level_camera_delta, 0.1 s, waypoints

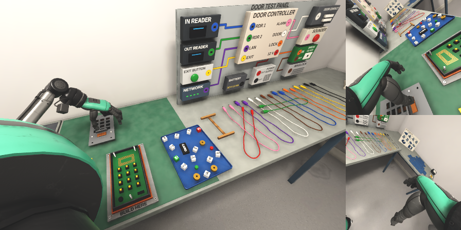R 478 144 -78, -1 100 0, 79 1 61, 96, tips 15 -12 123, 21 106 124, 4 106 125, -13 107 122, -28 104 102. L -292 419 451, 2 100 -2, -91 1 -41, 78, tips 15 0 124, 24 -94 126, 6 -93 125, -10 -41 66, -22 -40 59. Base. Camera 506, -2 64 77, 100 3 0

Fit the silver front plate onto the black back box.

R500500500499500500500 L493503499501523500501t500500500i500500500m500499500r500500500l500500500 B500501500
